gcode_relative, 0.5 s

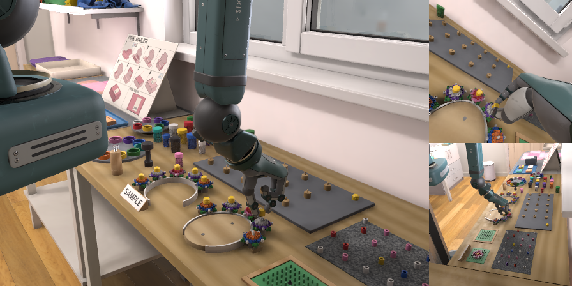R 463 -128 804, 5 10 -99, 88 -48 0, 3, tips 15 34 124, 16 60 125, 6 44 69. Camera -199 -489 1207, 77 55 -34, 58 -82 -1

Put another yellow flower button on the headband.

G91 G1 X0.2 Y1.0 Z-5.0 A0.0 B0.0 C0.0 S0.0
